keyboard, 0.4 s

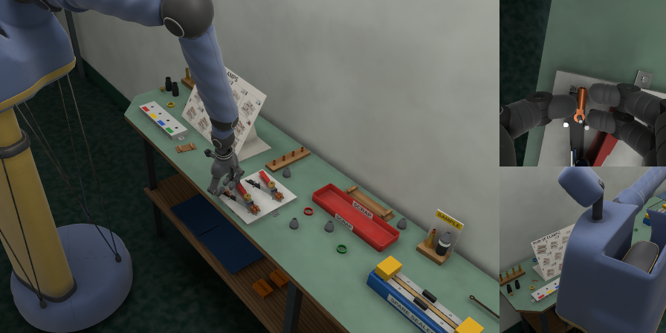R -60 1132 1277, 2 99 17, 66 -14 74, 10, tips 0 -17 159, 15 15 160, -15 15 160. Base. Camera 1163, 2 63 78, 100 -2 0

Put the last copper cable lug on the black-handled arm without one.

> r14 k6
